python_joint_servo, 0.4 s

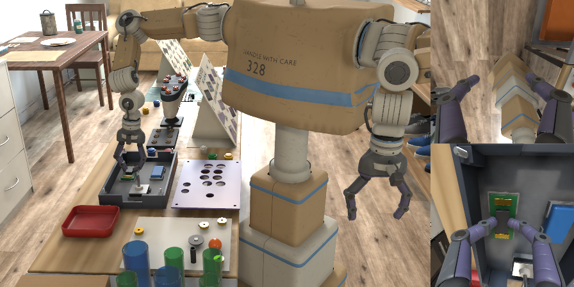R joints 79 78 -123 113 -45 -24 -10, 250 -468 35, 11 -6 -99, -60 79 -11, 15, tips 0 -16 146, 0 15 145. L joints 120 64 -122 138 -78 4 -68, 262 362 213, 0 0 -100, 67 -75 0, 78, tips 0 48 146, 0 -47 147. Torso joints 586. Base. Camera 1068 628 749, -68 -60 -43, -65 76 -2
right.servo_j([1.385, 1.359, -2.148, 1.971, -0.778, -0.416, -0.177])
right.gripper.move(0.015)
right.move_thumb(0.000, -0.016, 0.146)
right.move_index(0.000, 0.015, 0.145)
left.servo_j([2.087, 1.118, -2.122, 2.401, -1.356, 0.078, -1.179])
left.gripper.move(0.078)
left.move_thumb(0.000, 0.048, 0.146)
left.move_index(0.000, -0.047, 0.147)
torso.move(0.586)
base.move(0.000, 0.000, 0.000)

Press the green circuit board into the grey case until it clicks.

right.servo_j([1.392, 1.325, -2.138, 1.912, -0.819, -0.335, -0.169])
right.gripper.move(0.000)
right.move_thumb(0.000, 0.015, 0.128)
right.move_index(0.000, -0.025, 0.119)
left.servo_j([2.087, 1.118, -2.122, 2.403, -1.356, 0.078, -1.178])
left.move_index(0.000, -0.048, 0.147)
